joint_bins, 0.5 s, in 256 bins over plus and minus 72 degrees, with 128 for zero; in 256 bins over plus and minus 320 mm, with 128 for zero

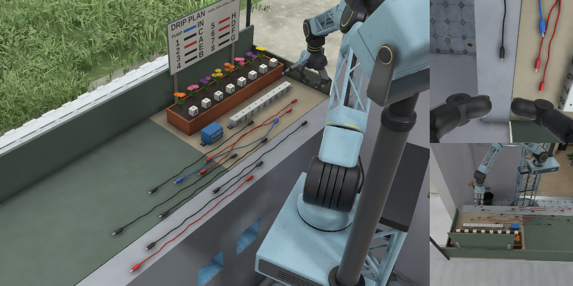R joints 82 49 24 80 -28 51 -33, 353 -757 1130, -3 -11 -99, 96 -28 0, 22, tips 0 -24 158, 30 125 157, 0 21 160, -30 125 157. Torso joints 701. Camera -88 957 2276, 36 -67 -65, -88 -47 0

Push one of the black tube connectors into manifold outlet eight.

128 128 128 128 128 128 128 38 128 128 128 128 128 128 128 128 128 128 128 128 110
